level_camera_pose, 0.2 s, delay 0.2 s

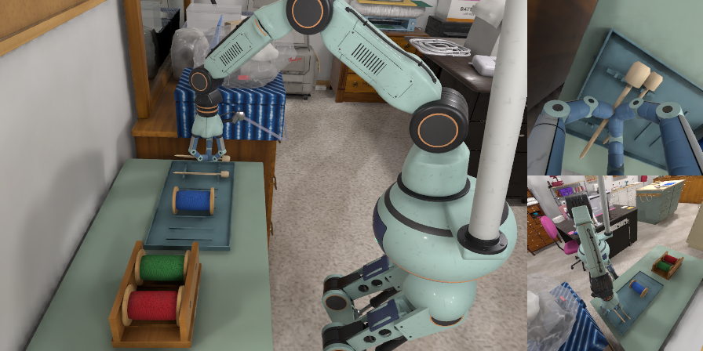R -137 608 1070, -1 100 0, 3 0 -100, 3, tips 0 -12 133, 6 5 133, -7 5 132. Camera 659, 3 52 85, 100 -5 0
R466652517499600500503500400003t500500500i500500500m500500500

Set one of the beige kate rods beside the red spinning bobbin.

R472643497500600500503500400000t500503498i497498498m503498498
